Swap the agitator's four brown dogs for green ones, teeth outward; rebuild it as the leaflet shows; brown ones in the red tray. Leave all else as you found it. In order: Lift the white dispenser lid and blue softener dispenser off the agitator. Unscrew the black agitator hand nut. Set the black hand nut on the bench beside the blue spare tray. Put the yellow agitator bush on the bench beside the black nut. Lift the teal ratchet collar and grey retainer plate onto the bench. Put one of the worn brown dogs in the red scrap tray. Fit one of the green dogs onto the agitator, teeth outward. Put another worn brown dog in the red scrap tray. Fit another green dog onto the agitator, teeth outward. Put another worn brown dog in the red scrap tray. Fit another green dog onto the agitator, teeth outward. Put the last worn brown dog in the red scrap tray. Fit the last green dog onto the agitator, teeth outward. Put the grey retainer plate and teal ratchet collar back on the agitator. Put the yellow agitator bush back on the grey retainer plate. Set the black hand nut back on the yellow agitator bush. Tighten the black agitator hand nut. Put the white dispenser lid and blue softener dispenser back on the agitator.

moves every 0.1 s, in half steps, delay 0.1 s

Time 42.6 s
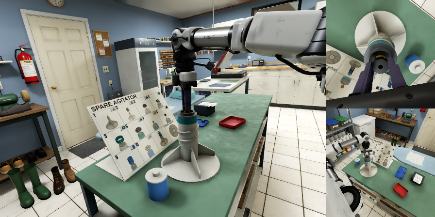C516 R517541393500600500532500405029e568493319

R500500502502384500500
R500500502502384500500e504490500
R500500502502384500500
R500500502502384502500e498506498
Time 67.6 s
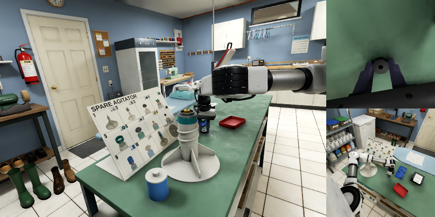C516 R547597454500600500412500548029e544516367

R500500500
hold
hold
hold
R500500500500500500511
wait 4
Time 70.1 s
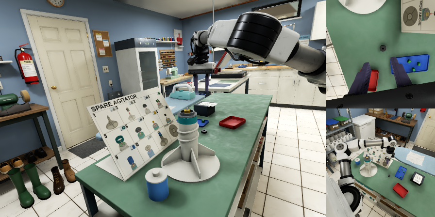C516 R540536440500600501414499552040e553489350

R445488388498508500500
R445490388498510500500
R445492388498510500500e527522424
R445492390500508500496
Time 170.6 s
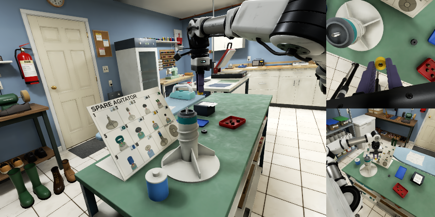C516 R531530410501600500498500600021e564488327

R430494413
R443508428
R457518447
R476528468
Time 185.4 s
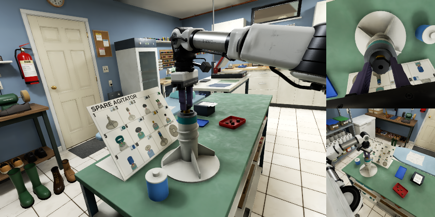C516 R517541393500600500455500411037e566500318

R500500500502378500500
R500500500502376500500
R500500500500376500500
R500500500500376500500
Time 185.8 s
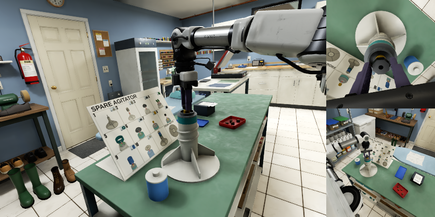C516 R517541393500600500539500408037e568492319

R500500500502376500500e506486500
R500500500502376500500
R500500500502376500500e500502498
R500498500500376500500e500500500
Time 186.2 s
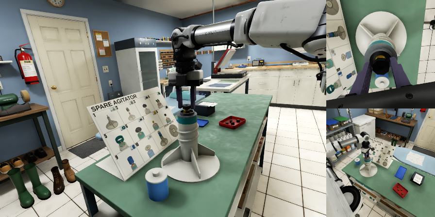C516 R517541393500600500596500473037e569489319

R500500500500376500500e500502498
R500500500500376500500e500500500
R500500500502376500500e500504498
R500500500502376500500e498504500
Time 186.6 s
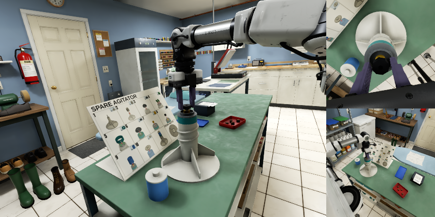C516 R517541393500600500582500558037e569490319

R500500500500376500500e502494500
R500500500500376500500e498502500
R500500500500376500500
R500500500500376500500e500504498
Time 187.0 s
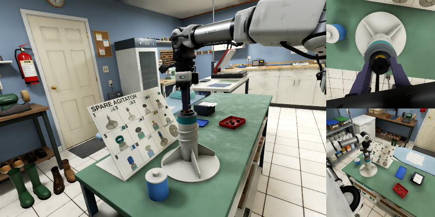C516 R517541393500600500506500600037e569489319

R500500500500376500500e502500498
R500500500502376500500e496510500
R498500500500376500500e500498500
R500500500500378500500e500500500
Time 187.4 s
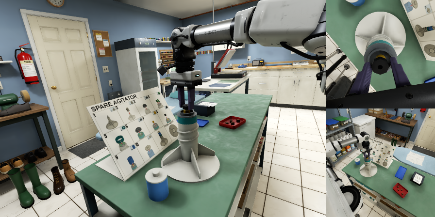C516 R517541393500600500426500567037e569490319

R500500500500392500500e498504500
R500502500500414500488
R500500500500450500500
hold
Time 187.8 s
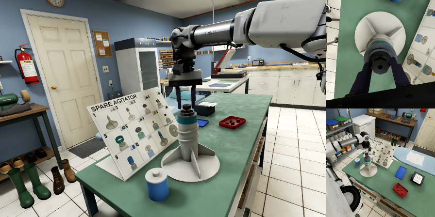C516 R517541393500600500400500503037e569489319

hold
R500500500500500500500
hold
R500500500500504500495
R500500500500528500500
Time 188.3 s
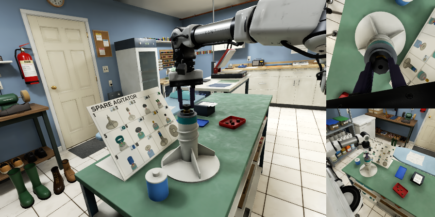C516 R517541393500600500400500500029e569489319

R500500500500556500500
R500500500500586500500
R500500500500606500500
R498500500500614500500e486538497
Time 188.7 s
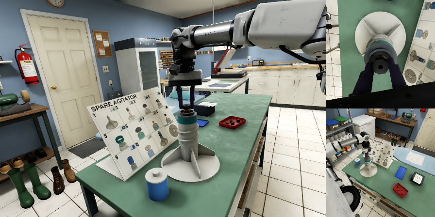C516 R517541393500600500407500536029e568492319

R498500500500616500500
R498500500498616502500
R500500500498618502500e496512500
R500500500498618500500e500500500
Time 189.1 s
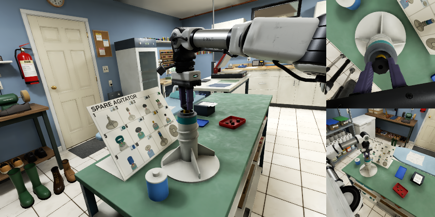C516 R517541393500600500473500596029e566499318

R500500500498616500500
R500500500498616500500e502492502
R500500502498616500500e502492502
R500500502498618500500
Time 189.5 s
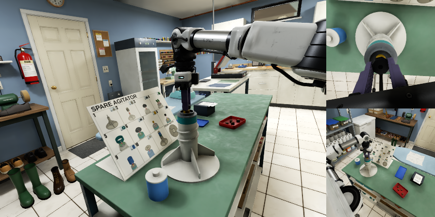C516 R517541392500600500554500584029e566499318

R500500502498618500500e500498500
R500500502500618500500e502494500
R500500502500616500500
R500500502498616500500e500498500
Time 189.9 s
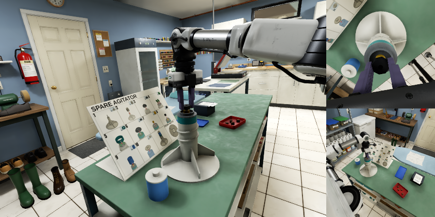C516 R517541392500600500597500526029e566499318

R500500502500616500500e502492500
R500500500500618502500
R500500502498618502500e500500500
R502500502498618500500e500498500
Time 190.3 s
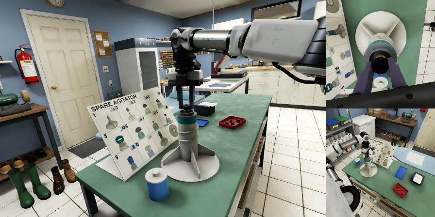C516 R517541393500600500578500437029e566500318

R502502500500616500500
R502500500500616500500e502496500
R502500500498616500500
R502502500498618500500e498508500
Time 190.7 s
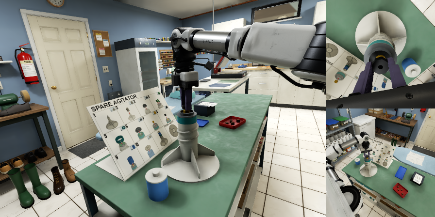C516 R517541393500600500505500400029e566500318

R502502500498614500500
R500502500498598500500
R500502500498576500500
R500500500498544500500
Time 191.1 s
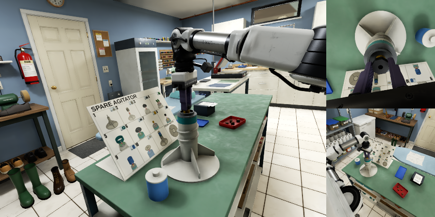C516 R517541393500600501436501424029e564504318

hold
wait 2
R500500500500500500510
R500500500500500500508
hold
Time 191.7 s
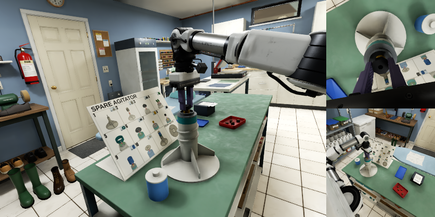C516 R517541393500600500426501432029e564504318

hold
hold
hold
R500500498500482500500
